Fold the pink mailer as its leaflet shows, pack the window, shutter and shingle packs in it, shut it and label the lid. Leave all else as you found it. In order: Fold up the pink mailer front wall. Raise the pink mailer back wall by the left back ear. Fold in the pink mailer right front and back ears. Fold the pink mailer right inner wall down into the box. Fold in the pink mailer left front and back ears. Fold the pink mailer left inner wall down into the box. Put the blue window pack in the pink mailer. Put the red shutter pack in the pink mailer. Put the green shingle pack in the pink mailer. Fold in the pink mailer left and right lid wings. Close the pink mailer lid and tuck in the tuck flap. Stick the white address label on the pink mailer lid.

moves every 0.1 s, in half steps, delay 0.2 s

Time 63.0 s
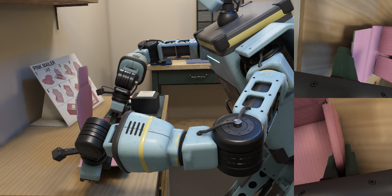C514 R457613547465593487495512599009e499543626 L456607458484574566512436575000e540564400

L507490566506500490500
R500508492495500497500 L504480555502500493500
R500508492499500496500 L502474545
R501508496503500497500 L499474535501500502500
R501508496503500497500 L497478534
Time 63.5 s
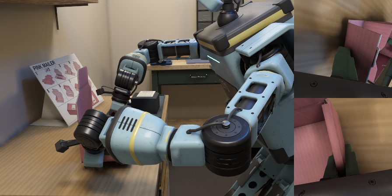C514 R457613547465593489495510599009e498543626 L458603472490570570507430571000e535566403

R501508496501500498500 L496488526
hold
R501508496
hold
hold
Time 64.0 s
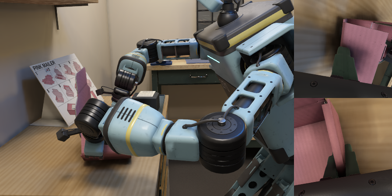C514 R457613547465594494495505600009e497542623 L457598477489570571507430571000e533565405

R501508496497500497500 L499502504501500504515
R501508496499500498500 L498502509502500506530
R501508496501500498500 L498502509502500506500
R501508496501500498500 L499502511501500504537
R501508496503500497500 L498496523503500505500
